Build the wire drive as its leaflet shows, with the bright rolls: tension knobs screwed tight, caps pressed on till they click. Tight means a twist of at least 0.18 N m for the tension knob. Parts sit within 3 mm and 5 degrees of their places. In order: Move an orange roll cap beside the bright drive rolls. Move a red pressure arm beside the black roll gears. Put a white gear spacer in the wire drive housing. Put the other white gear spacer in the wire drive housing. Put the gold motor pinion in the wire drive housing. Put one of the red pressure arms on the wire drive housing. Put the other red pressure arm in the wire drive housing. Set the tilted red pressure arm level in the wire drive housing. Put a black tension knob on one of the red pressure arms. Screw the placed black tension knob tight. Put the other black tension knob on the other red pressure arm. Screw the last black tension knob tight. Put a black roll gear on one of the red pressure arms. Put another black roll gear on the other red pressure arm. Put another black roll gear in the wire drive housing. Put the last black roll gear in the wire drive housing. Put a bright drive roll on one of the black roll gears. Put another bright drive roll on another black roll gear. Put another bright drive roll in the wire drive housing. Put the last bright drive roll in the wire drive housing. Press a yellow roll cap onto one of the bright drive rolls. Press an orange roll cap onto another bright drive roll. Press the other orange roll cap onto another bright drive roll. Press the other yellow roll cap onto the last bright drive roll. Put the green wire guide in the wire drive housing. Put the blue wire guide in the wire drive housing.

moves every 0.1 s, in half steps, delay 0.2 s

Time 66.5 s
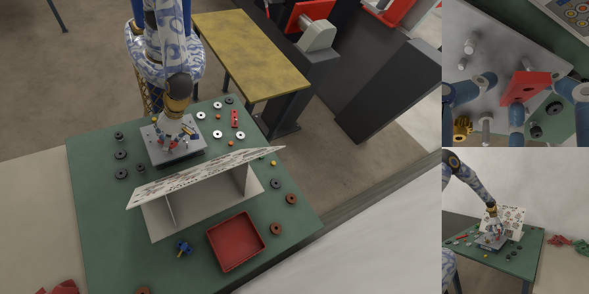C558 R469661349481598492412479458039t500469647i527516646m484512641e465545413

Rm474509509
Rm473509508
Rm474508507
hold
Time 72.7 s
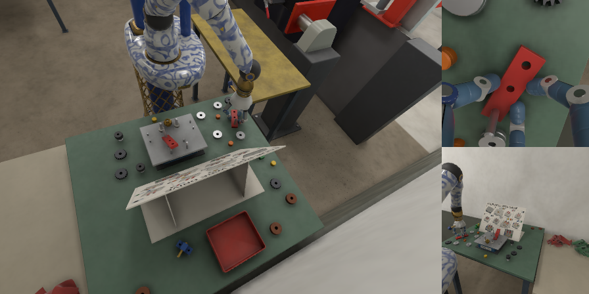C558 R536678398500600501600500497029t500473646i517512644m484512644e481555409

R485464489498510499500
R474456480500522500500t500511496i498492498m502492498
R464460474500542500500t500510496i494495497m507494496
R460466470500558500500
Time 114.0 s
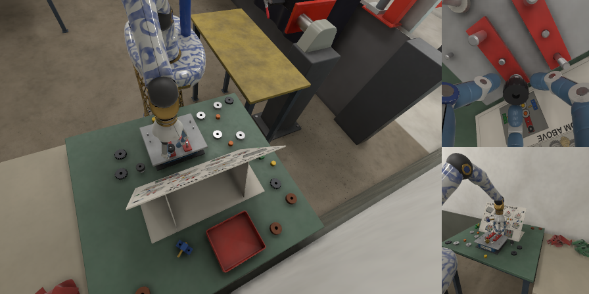C558 R473657342500600500584500446039t500473647i524513647m476514646e449549407

R500500500501390503500
R498500499501390503500
R500500500502390501500
R500500500502390501500
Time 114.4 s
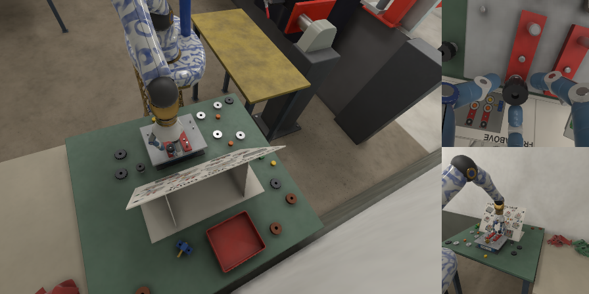C558 R473657342500600500597500526039t500473647i524513647m476514646e442551405

R500500500502390501500
R500500500502416501500
R500500500500460500500
hold
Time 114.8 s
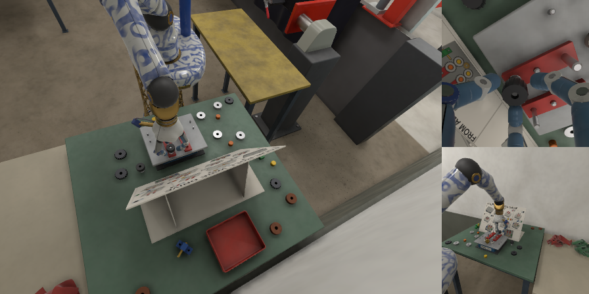C558 R473657342500600500539500592039t500473647i524513647m476514646e435555403

hold
Rt500505500i495497500m504498500
hold
Rt500505500i495497500m504498500
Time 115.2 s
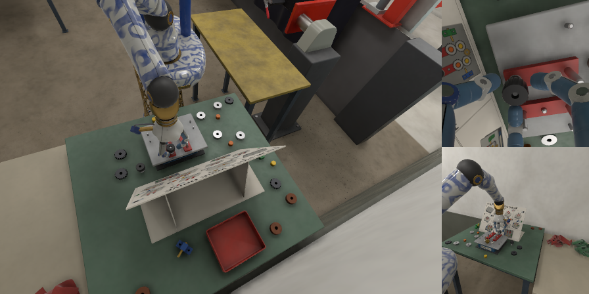C558 R473657342500600500530500595039t500473647i524513647m476514646e435555403

Rt500505500i495497500m504498500
Rt500505500m504498500
Rt500500499i499500499m504497500
Rt500505497i492496496m506496497
Rt500509496i487493493m511493494
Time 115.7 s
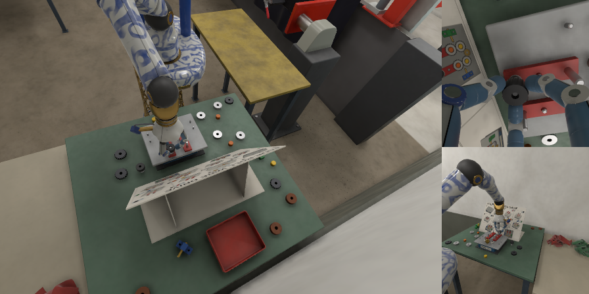C558 R473657342500600500530500595027t500479647i518510648m481511647e435555403

R499500502500524500500m510494494e500500500
R499500502500568500500m510495495
R500498500498600499500m510494495
R500498500498610499500t500510496i487493494m512493494
R500498500498610499500t500511495i485492493m513492493
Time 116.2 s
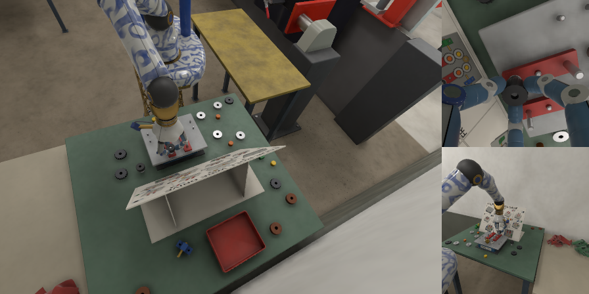C558 R473658342500600500551500586024t500480646i517509646m482511646e436554403

R500498500499610497500t500513494i484491491m515491492
R500498500499610497500
R499498502498610499500i483491491m514490492
R499498502498610499500t500512495
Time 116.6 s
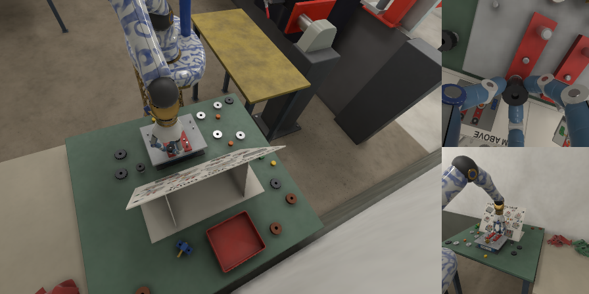C558 R473658342500600500598500521024t500480646i517509646m483511646e443551405

R500498500498610499500
R500498500498610499500
R500496500498610499500
R499496502499610497500
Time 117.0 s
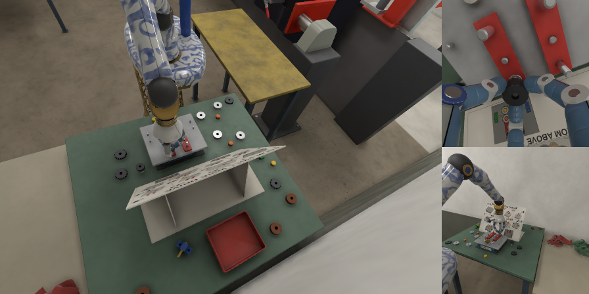C558 R473658342500600500575500434024t500480646i517509646m482511646e451549407

R499498502499610497500
R499498502498610499500
R499496502500610500500
R499496502500610500500
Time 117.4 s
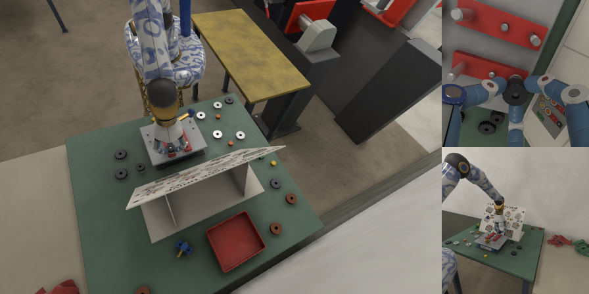C558 R473658342501600500513500401024t500481646i517509646m483511646e456548408

R499498502498610499500
R499498502498610499500
R499496502498610499500e520500505
R499498502500610500500
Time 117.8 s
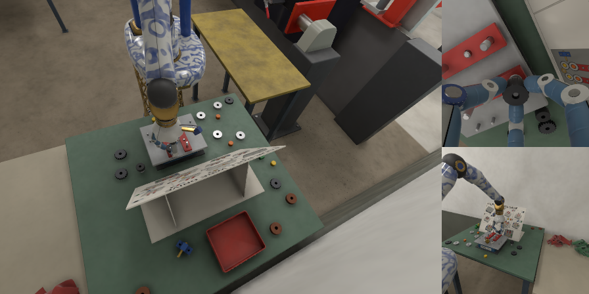C558 R473658342500600500436500423024t500481646i518509646m483511646e462548409

R500498504500610500500
R501498503500610500500
R501498503500610500500i482493491m513489492
R500498504500612500500
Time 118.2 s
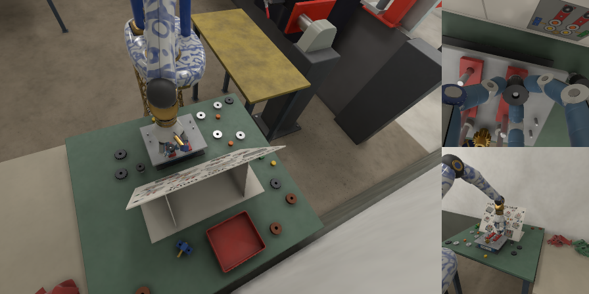C558 R473658342500600500400500495024t500480646i518509646m483511646e467549410

R500498504500612500500
R500498504500586500500t500506497i491496496m507494496
R501498503500540500500t500501500i500499500m500501500
R501498503500510500500t500499500i501500500m499501500
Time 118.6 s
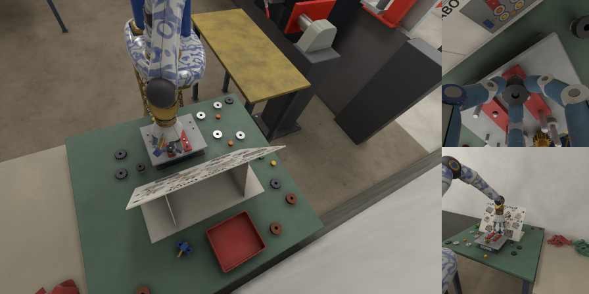C558 R473658342500600500436500576024t500480646i518509647m483510646e475550411

R501498503t500499500i501501500m499501500
Rt500499500i501502500m498501500
Rt500498499i501502499m497502500
Rt500495499i504504499m496502500
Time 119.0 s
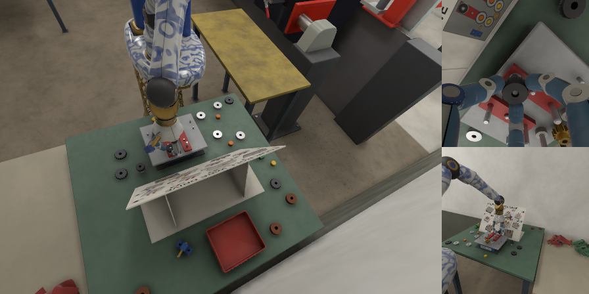C558 R473658342500600500444500583028t500477647i520510647m482512646e475550412

Rt500495499m496502500
Rt500497500i503502500
R500500500500472500500
R500500500500426500500m499500501
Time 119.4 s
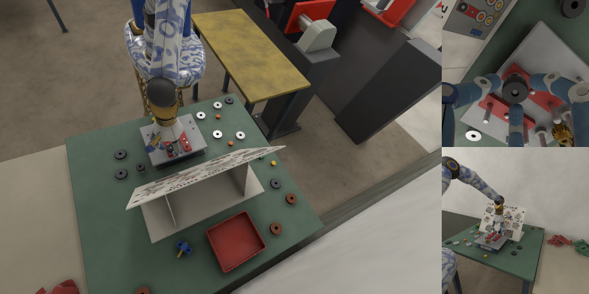C558 R473658342500600500443500582038t500472646i524513646m477514646e475550412

R498498499500398500500
R498498499502390501500
R500500500501390503500
R500500500500390500500
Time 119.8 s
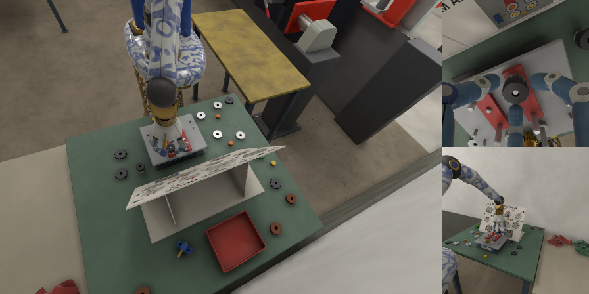C558 R473658342500600500408500540039t500472646i524513646m476514647e472549411

R500498500500390500500
R500498500500390500500
R500500500502390501500
R500500500502390501500e466500492
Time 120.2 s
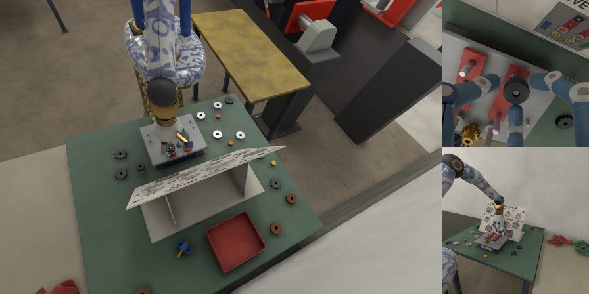C558 R473658342500600500413500450039t500472646i524513646m476514647e464548410

R498500499500392500500
R498500499500390500500
R500500500502390501500
R500500500501390503500
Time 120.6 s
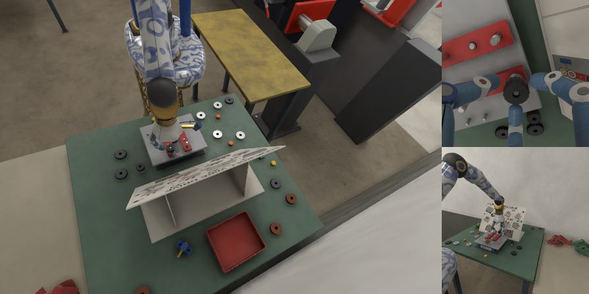C558 R473658342500600500468500405039t500472646i524513646m476514647e459548409

R500500500501390503500
R500500500502390501500
R500500500502390501500
R497500501502390501500
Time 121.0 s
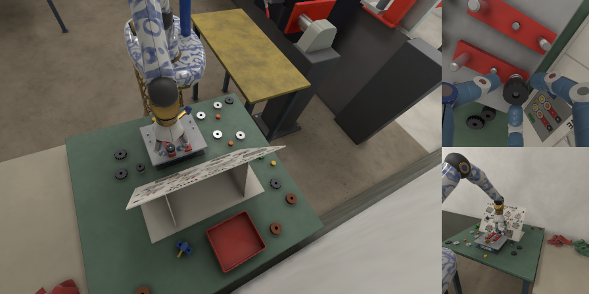C558 R473658342500600500557500418039t500472646i524513646m476514647e452549407

R499500502502390501500e466508492
R500500500502392501500
R500502500502392501500
R500500500502390501500
